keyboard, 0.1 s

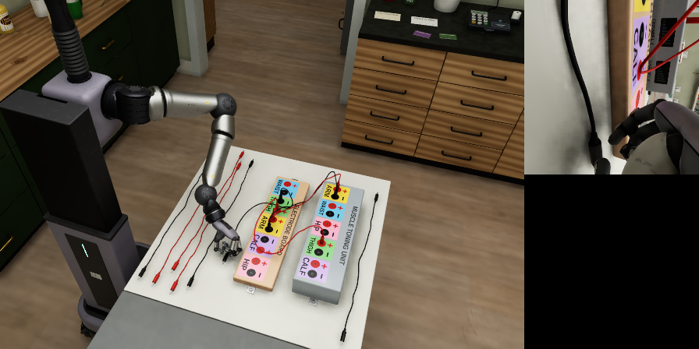R -106 1170 843, -19 77 -61, 95 0 -30, 9, tips 14 24 90, 14 55 92, 6 37 62, -8 34 55. Base. Camera 1185, 0 69 72, 100 -1 0

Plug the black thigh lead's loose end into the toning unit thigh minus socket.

> f2 x1
